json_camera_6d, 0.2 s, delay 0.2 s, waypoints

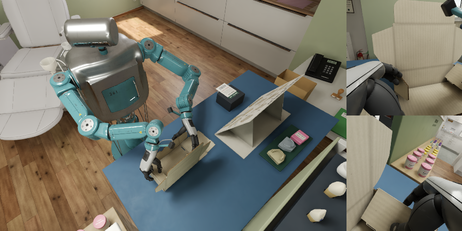R -80 265 881, 31 73 61, -71 60 -37, 18, tips 15 23 124, 15 70 125, 7 43 70. L 50 152 962, -36 91 23, -70 -42 58, 96, tips 12 27 116, 22 -113 119, 3 -108 125. Base. Camera 898, -6 -63 -77
{"right": {"position": [-0.080, 0.265, 0.881], "rotation": [0.634, 0.316, -0.706, -0.709, 0.602, -0.367], "gripper": 0.018, "thumb": [0.015, 0.023, 0.124], "index": [0.015, 0.070, 0.125], "middle": [0.007, 0.043, 0.070]}, "left": {"position": [0.050, 0.152, 0.962], "rotation": [-0.619, -0.048, -0.784, -0.700, -0.419, 0.578], "gripper": 0.096, "thumb": [0.012, 0.027, 0.116], "index": [0.022, -0.113, 0.119], "middle": [0.003, -0.108, 0.125]}, "base": [0.000, 0.000, 0.000]}

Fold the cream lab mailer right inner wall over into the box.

{"right": {"position": [-0.078, 0.270, 0.885], "rotation": [0.638, 0.319, -0.701, -0.705, 0.608, -0.365], "gripper": 0.022, "thumb": [0.015, 0.020, 0.124], "index": [0.015, 0.072, 0.125], "middle": [0.006, 0.044, 0.074]}, "left": {"position": [0.050, 0.154, 0.964], "rotation": [-0.612, -0.039, -0.790, -0.703, -0.429, 0.567], "gripper": 0.096, "thumb": [0.012, 0.026, 0.116], "index": [0.020, -0.110, 0.121], "middle": [0.004, -0.109, 0.125]}, "base": [0.000, 0.000, 0.001]}
